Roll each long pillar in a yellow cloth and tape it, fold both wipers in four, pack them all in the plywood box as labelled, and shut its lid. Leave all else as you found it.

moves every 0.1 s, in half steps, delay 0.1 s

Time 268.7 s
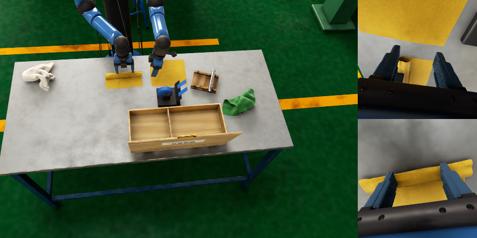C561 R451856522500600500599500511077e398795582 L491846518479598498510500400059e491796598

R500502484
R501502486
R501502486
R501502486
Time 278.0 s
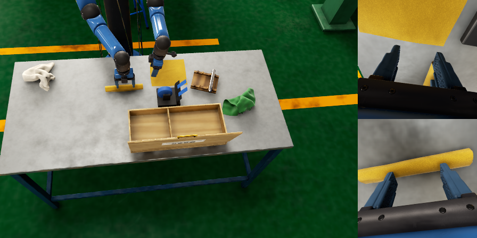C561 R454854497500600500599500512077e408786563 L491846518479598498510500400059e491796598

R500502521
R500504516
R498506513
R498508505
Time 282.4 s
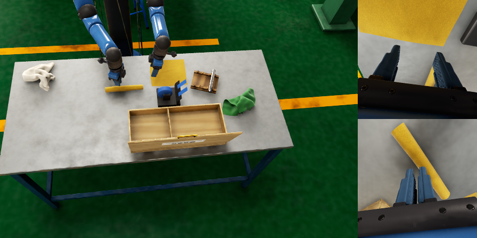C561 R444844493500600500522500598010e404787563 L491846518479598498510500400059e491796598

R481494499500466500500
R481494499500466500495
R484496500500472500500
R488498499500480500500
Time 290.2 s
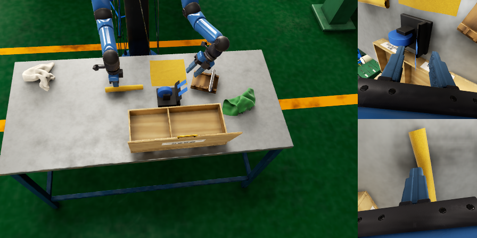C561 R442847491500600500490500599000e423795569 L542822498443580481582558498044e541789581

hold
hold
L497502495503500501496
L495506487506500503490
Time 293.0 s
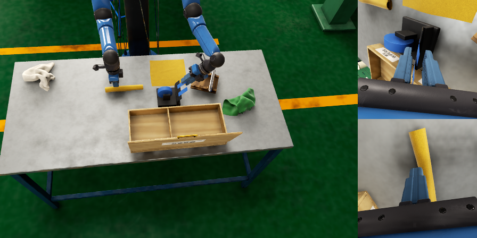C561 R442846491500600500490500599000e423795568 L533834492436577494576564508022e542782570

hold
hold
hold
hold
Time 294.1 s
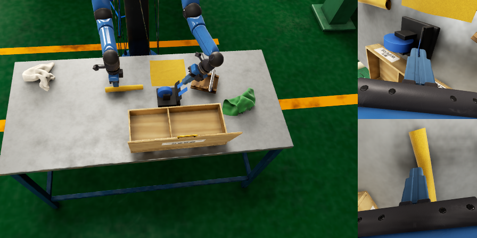C561 R442846491500600500490500599000e423795568 L532833491440580494580560508001e540783570

L488492499501500486500
L488492499501500486500
L490494499501500486500
L491494500501500486500
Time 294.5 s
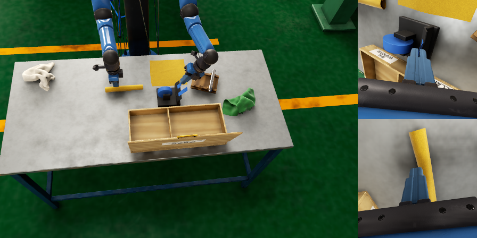C561 R441847491500600500490500599000e423795568 L530832491449586495586551509001e536784571

L491492500501500486500
L490490499501500486500
L490490499502500487500
L491486500501500488500
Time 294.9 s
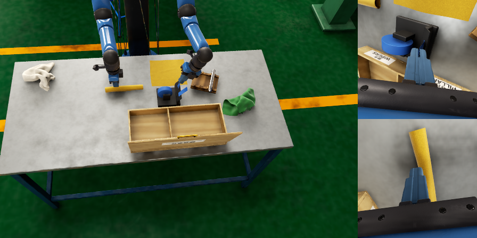C561 R442846491500600500490500599000e423795568 L528831491459591496591541510001e533785571

L494484501500500491500
L496486502501500493500
L498484501
L500484500501500497500
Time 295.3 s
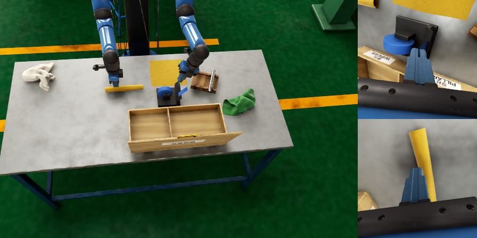C561 R442846491500600500490500599000e423795568 L527828491464593496593536510001e532785571

L500486500501500497500
L500488500
hold
hold
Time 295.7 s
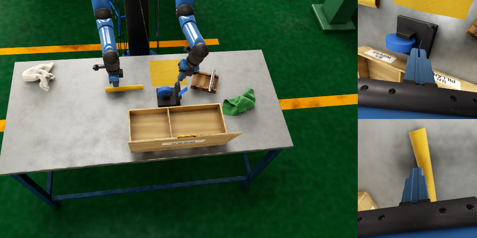C561 R441846491500600500490500599000e423795568 L527825491465594496593535510001e531784570

hold
hold
hold
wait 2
L498500513499496503500
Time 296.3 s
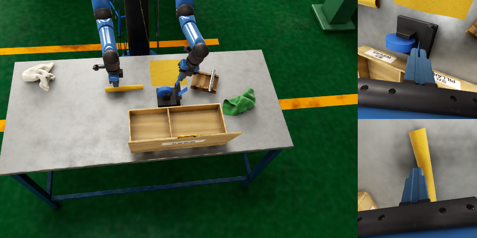C561 R442846491500600500490500599000e423795568 L527826491465594496593535510001e532784570

L493498524498490505500
L488496536498482508500
L484496543498478513500
L482498542498476513500
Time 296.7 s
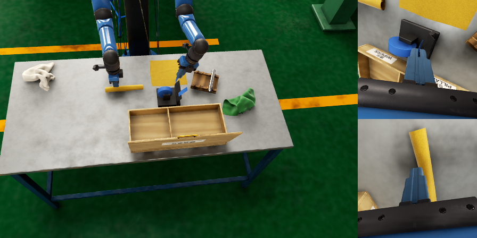C561 R442847491500600500490500599000e423795568 L525825498460591490589542520001e531791579

L479500536499476510500
L475502534498476508500
L473504530497474506500
L471506530495474507500
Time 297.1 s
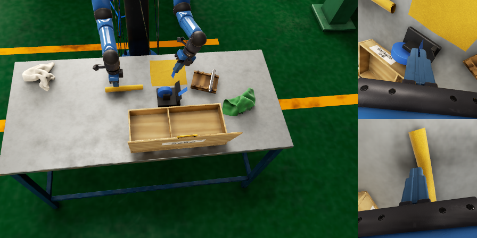C561 R442846491500600500490500599000e423795568 L519825505457588480580548536001e528797592

L470506528496474509500
L467506523498474508500
L464508517497474506500
L463510511495476507500
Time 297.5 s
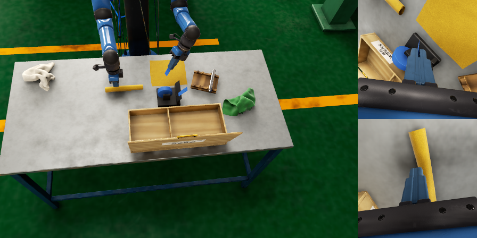C561 R442846491500600500490500599000e423795568 L512827510457585469569553549001e524801604

L460508506495476507500
L456508503494474506500
L452510503494474506500
L447512504494474506500
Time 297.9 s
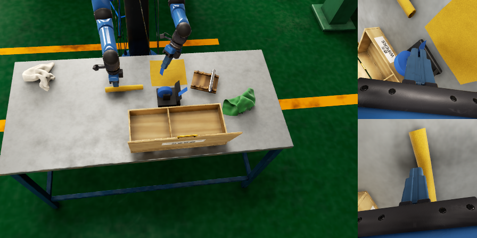C561 R442846491500600500490500599000e423795568 L502829511461581457556558559001e521803613

L446512504494474506500
L443512504494474506500
L440512503493474504500
L441514505493474504500
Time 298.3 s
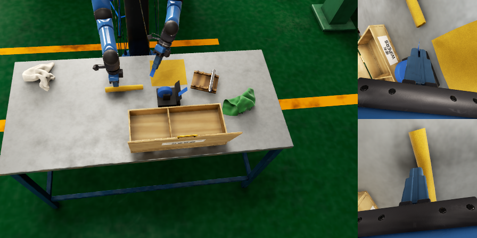C561 R442846491500600500490500599000e423795568 L490832512468578446542563566001e519804621

L443514504492474507500
L445512503492474507500
L446510502493474504500
L448510501492474502500
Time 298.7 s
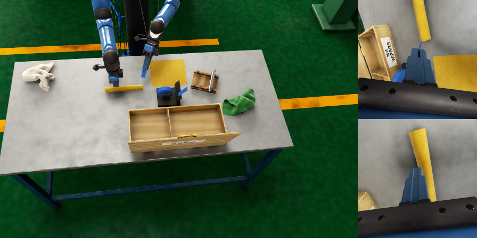C561 R442846491500600500490500599000e423795568 L477835512477574437526567569001e519804623

L446510497490474503500
L445510496490474503500
L447508495492476502500
L451512493492476502500
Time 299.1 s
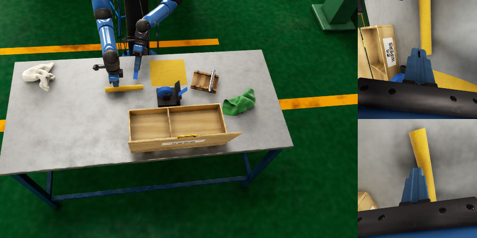C561 R442846491500600500490500599000e423795568 L466837511490569428512572568001e516803619

L455514493492474502500
L460518494490474503500
L465524494489476501500
L475526495489482501500
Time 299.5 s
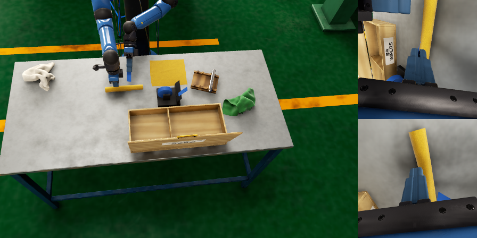C561 R442846491500600500490500599000e423795568 L457842510503563423499577563001e509802613

L485524497492488502500
L493516499496494502500
hold
hold
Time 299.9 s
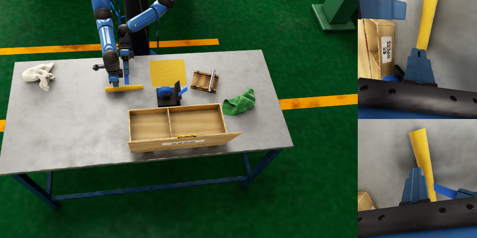C561 R441846491500600500490500599000e423795568 L454845509507560421495580560001e507802612

hold
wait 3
R506502503503500501500
R513504507505500502500 L501500497
R519504510509500500500 L502500495500498500500
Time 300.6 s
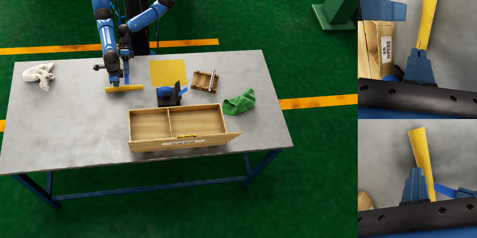C561 R443847492499600502490498599000e424795568 L455845509507561421495580560001e507802612

R523506513512500501500 L501500493
R525508512510500501500 L501500493
R525510512510500501500 L500500496
R525510513510500501500 L500500496
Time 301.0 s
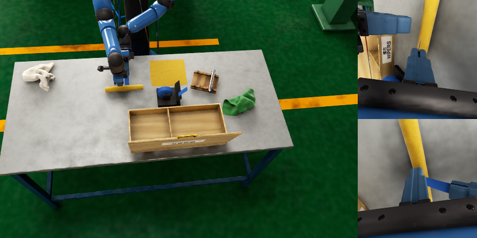C561 R448849494499600510490490599000e426793565 L455845508508561421495580560001e506801611

R524510514507500501500 L500500496
R523512513504500500500 L501502497
R523512513504500500500 L501504497
R519508510504500500500 L501504497
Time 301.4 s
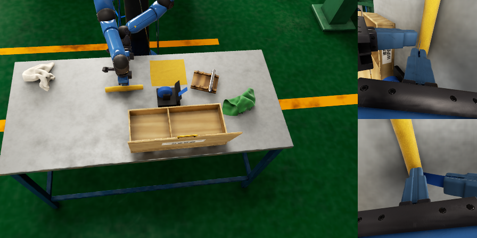C561 R453851497498599514490486598000e428792564 L455846507508561421495580560001e506801610

R513506507 L501502497
R506504503
hold
hold
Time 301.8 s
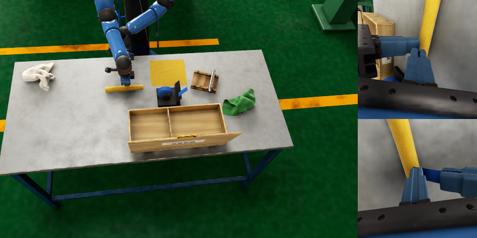C561 R455852498498599515490484598000e429792564 L455846506508561421495580560001e506801610

R500502500 L500502500
R500504500
R500506500 L500502500
R500506500 L500504500
R500508500 L500506500
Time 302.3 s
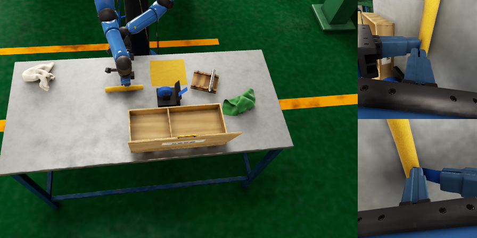C561 R455854498498599516490484598000e429792564 L455847506508561421495580560001e505801610

R500508500 L500504500
R499508503 L500504500
R499506503 L500504500
R500506500
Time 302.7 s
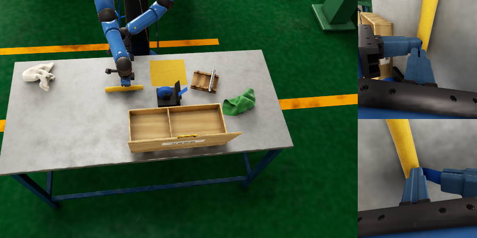C561 R455855498498599516490484598000e429792564 L455848506508561421495580560001e505801610

R500504500 L500502500
hold
hold
hold
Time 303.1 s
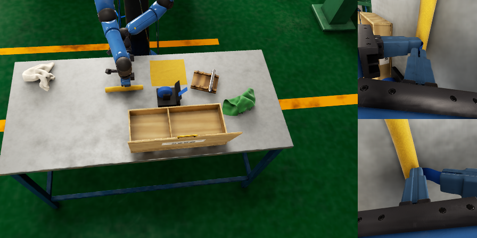C561 R455856498498599515490485598000e429792564 L455849506508561421495580560001e505801609

R499506498 L501500497
R500506496 L502500495
R501506493 L501500493
R501508490 L501500488
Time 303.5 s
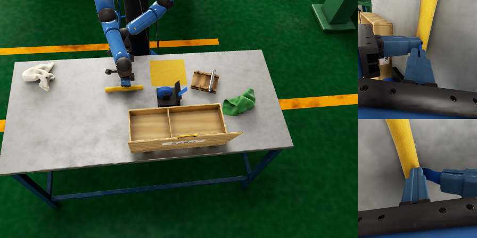C561 R455856497498599515490485598000e429792563 L455849505508561421495580560001e505801609

R501508490 L501502488
R500508491 L501502488
R500508491 L501500488
R500508491 L501500490
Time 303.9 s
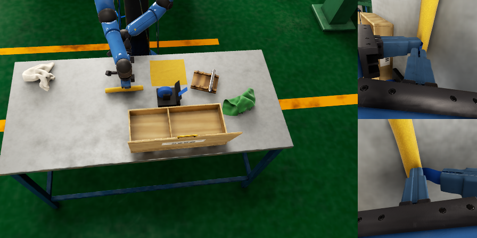C561 R456856495498599515490485598000e430790561 L455849503508561421495580560001e504801607

R500508491 L501502490
R501508490 L501500488
R501508488 L501500488
R499508489 L501500488
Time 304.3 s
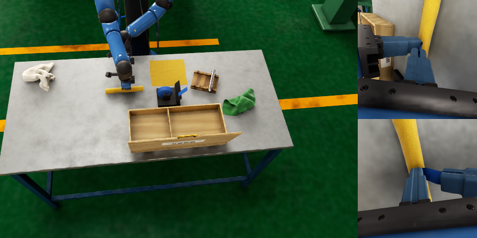C561 R456856492498599515490484598000e431788558 L456849501508561421495580560001e503800606

R500508491 L501500488
R500508491 L501500488
R501508488 L501500490
R501506488 L501502490
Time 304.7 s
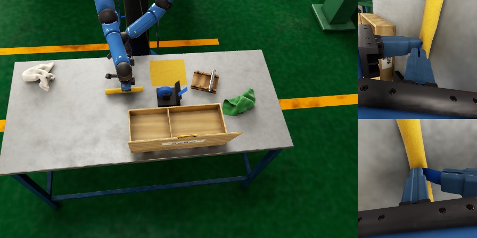C561 R456856490498599516490484598000e431787555 L456849499508561421495580560001e503800605

R500506491 L500500491
R500506496 L499498494
R499506498 L501498497
L500498500
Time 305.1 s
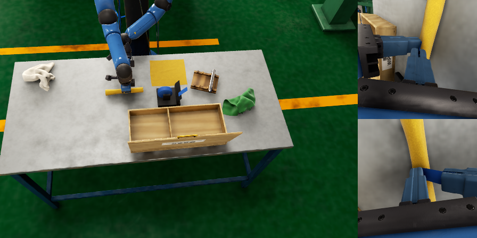C561 R456856488498599516490484598000e432785554 L456849497508561421495579560001e502799604

hold
hold
hold
L500500500500500500517
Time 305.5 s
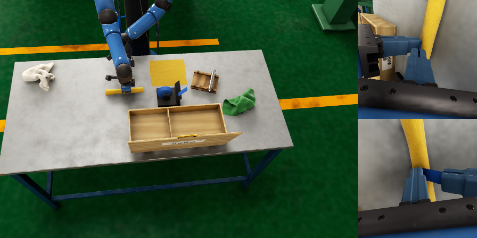C561 R456856488498599516490484598000e432785554 L456849497508561421495580560001e502799604

hold
hold
hold
hold
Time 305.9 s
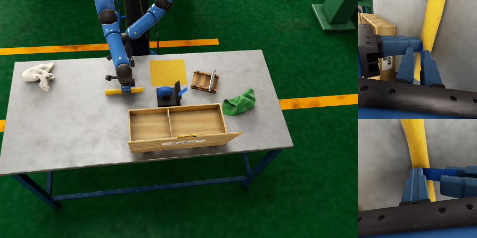C561 R456856488498599516490484598000e432785554 L456849497508561421495580560018e502799604

hold
hold
hold
L499498503
L500496504
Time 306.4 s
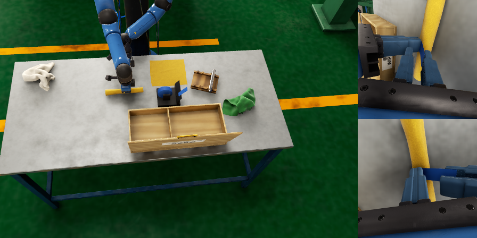C561 R456856488498599516490484598000e432785554 L456849497508561421495580560018e502799604

L500494509
L501492511
L501492511
L502492512
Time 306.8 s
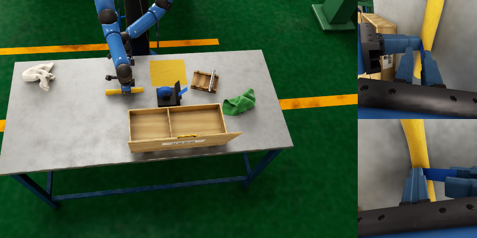C561 R456856488498599516490484598000e432785554 L456848499508560421494580560018e503800605

L502492512
L500490509
L499492507
L499496507
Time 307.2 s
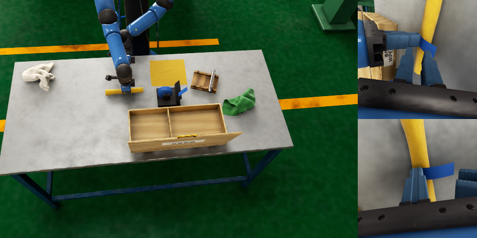C561 R456856488498599516490484598000e432785554 L456846501508561421494580560018e505801607

hold
hold
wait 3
L501500497
hold
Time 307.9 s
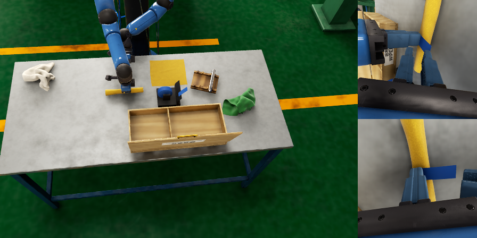C561 R456856488498599515490484598000e432785554 L456845502508561421495580560018e505801608

L499500498
hold
hold
R499498503
R499492503
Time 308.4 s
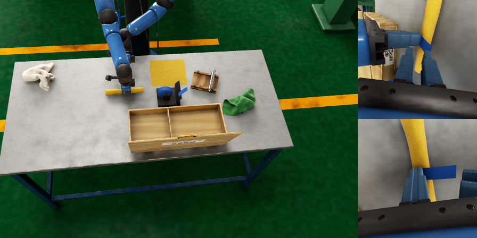C561 R456856489498599516490484598000e432786554 L456846502508561421495580560018e505801608

R499490503
R501490506502498499500
R501490511503498501500
R500490513503500501500
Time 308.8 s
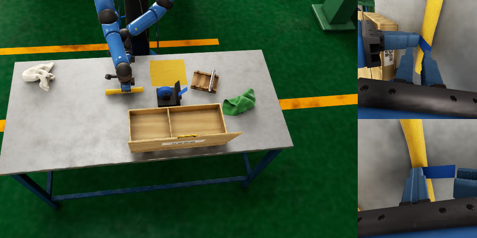C561 R456854490498599517489483598000e431786555 L456846502508561421495580560018e505801608

R500496513
R499502514
R499504512
R500506509
